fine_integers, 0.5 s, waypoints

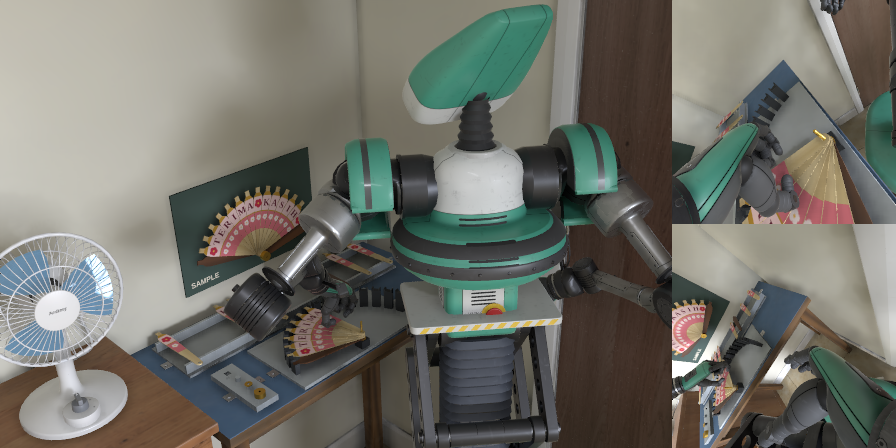R 180 -84 108, -17 96 -23, 85 2 -53, 96, tips 15 -12 123, 21 106 124, 4 106 125, -13 107 122, -28 104 102. L 248 274 40, 5 7 -100, -71 71 1, 18, tips 17 -23 106, 17 -70 108, 7 -43 74, -10 -41 66, -21 -39 59. Base. Camera -1293 283 1015, 91 -1 -42, -4 -100 -6
18039,-8449,10779,-15361,-10208,-5858,9600,1494,-1205,12306,2111,10568,12423,395,10635,12531,-1255,10672,12162,-2816,10437,10222,24816,27402,4012,-11712,28302,729,1824,1677,-2346,10596,1684,-6993,10791,655,-4346,7402,-1010,-4063,6577,-2146,-3941,5921,0,0,0

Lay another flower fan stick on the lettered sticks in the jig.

18086,-8457,10844,-15364,-10229,-5839,9600,1492,-1200,12307,2112,10562,12425,393,10631,12533,-1256,10666,12164,-2816,10434,10224,24324,29752,7913,-11913,28181,667,1877,1671,-2354,10595,1699,-7050,10714,656,-4351,7370,-1015,-4075,6516,-2117,-3932,5911,35,-25,-7
